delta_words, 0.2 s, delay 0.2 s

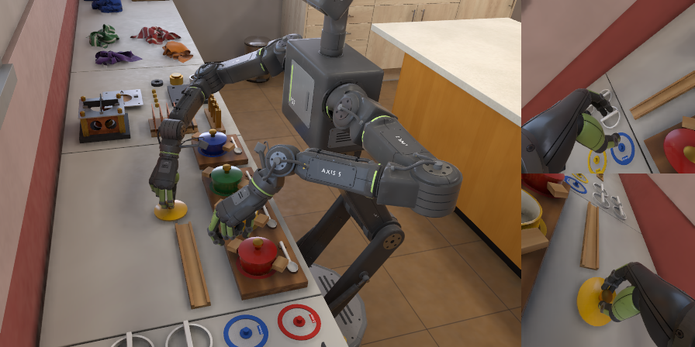R -242 892 1143, 0 100 2, -17 2 -99, 20, tips 15 29 124, 24 63 125, 6 65 125, -10 42 57, -22 41 51. L -32 708 789, 1 100 0, 95 -1 31, 42, tips 15 -18 124, 24 -75 125, 6 -76 125, -10 -40 66, -21 -39 60. Base. Camera 936, 2 56 83, 100 -4 0

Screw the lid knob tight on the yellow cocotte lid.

R right 1 down 5 away 2 cw 43 close 15t501521493i499492498m500489495r500502499l500500500 L right 0 tipaway 0t500500500i500499500m500500500r500500500l500499499 B500500500
